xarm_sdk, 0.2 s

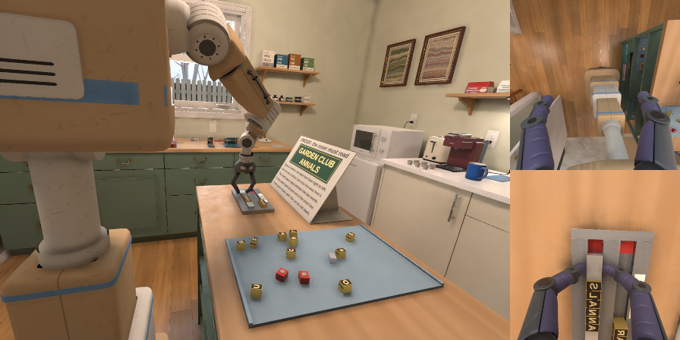R 429 -480 33, 16 1 -99, 0 -100 -1, 23, tips 0 -21 146, 0 19 146. L 400 89 401, 0 0 -100, 0 -100 0, 126, tips 0 75 146, 0 -74 147. Base. Camera -535 -234 416, 92 -28 -27, -28 -96 6
right.set_servo_cartesian([429.0, -479.8, 33.2, -179.5, -9.3, -0.2])
right.set_gripper_position(157)
right.move_thumb(0.0, -21.0, 145.7)
right.move_index(0.0, 18.9, 146.0)
left.set_servo_cartesian([400.1, 89.0, 401.2, -179.9, 0.1, 0.0])
left.set_gripper_position(850)
left.move_thumb(0.0, 74.6, 146.0)
left.move_index(0.0, -74.1, 146.5)
base.move(0.0, 0.0, 0.0)

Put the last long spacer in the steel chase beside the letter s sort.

right.set_servo_cartesian([424.5, -481.4, 53.8, -179.5, -9.3, -0.2])
right.set_gripper_position(227)
right.move_thumb(0.0, -25.5, 145.8)
right.move_index(0.0, 24.7, 146.0)
left.set_servo_cartesian([400.4, 88.8, 401.2, -179.9, 0.0, 0.0])
